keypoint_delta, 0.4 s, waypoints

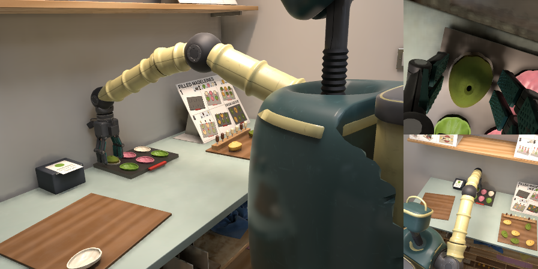R -382 470 1308, 0 100 0, 61 0 79, 66. Base. Camera 514, -1 29 96, 100 5 0

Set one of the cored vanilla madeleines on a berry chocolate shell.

R507464501499500501502501500 B500500500
